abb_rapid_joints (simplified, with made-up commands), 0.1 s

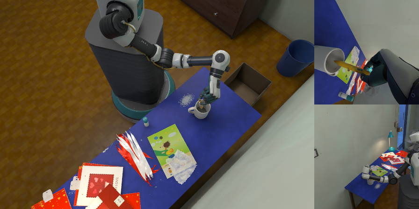R joints 39 -9 75 -69 -106 15, 484 -311 195, -58 -48 -66, 64 -77 0, 4, tips 16 32 124, 16 58 126, 7 45 62, -10 43 56, -22 42 51. Torso joints 279. Camera 440 -782 1205, -15 36 -92, 96 28 -5
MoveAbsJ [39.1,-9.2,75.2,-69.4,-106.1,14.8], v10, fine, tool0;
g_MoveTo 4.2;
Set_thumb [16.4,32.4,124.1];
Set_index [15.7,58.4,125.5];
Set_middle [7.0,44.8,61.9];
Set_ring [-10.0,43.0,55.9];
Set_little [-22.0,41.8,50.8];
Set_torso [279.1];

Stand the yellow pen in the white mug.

MoveAbsJ [36.3,-8.9,71.8,-67.4,-103.2,20.9], v300, fine, tool0;
g_MoveTo 0.0;
Set_thumb [16.5,40.6,122.0];
Set_index [16.8,50.0,122.2];
Set_middle [6.9,44.8,61.9];
Set_ring [-9.9,42.6,56.0];
Set_little [-21.4,41.2,51.3];
